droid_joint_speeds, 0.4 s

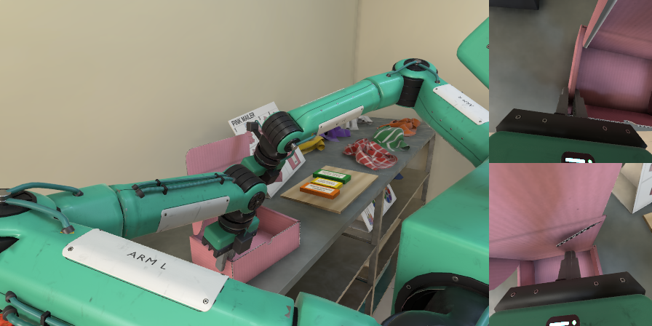R joints 118 25 -110 107 -103 67 -96, 633 -47 147, 56 5 -83, 5 -100 -3, 0. L joints 106 35 -104 121 78 -78 91, 531 111 58, 34 2 -94, 6 -100 1, 9. Torso joints 494. Base. Camera 19 464 501, 73 -60 -33, -65 -76 -4

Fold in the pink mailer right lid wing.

[0.05, 0.16, 0.05, 0.18, 0.30, 0.03, -0.07, 1.00, 0.00, 0.01, 0.00, 0.00, 0.00, 0.01, -0.02, 0.73, 0.000, 0.000, 0.000, 0.000]
